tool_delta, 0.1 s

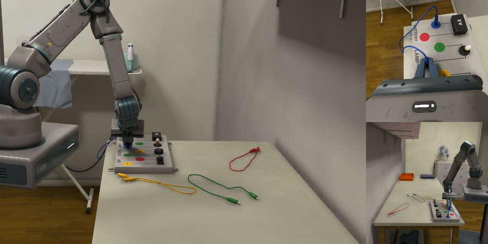R -175 555 1689, -5 74 67, 100 1 7, 10. Camera 605, 1 27 96, 100 -4 0

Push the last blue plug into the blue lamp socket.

R498500502500499500491
